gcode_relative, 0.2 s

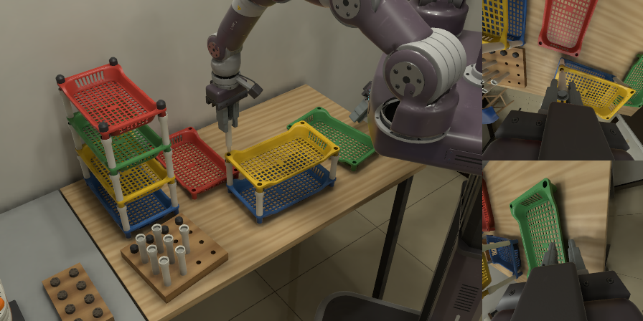R 223 -410 53, 53 27 -81, -37 -78 -50, 25. L 495 -3 242, 0 0 -100, -47 -88 0, 22. Base. Camera 67 1008 1037, 28 -71 -64, -94 -35 -2

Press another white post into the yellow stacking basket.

T2 G91 G1 X0.2 Y1.7 Z-9.8 A0.0 B0.0 C0.0 S0.0
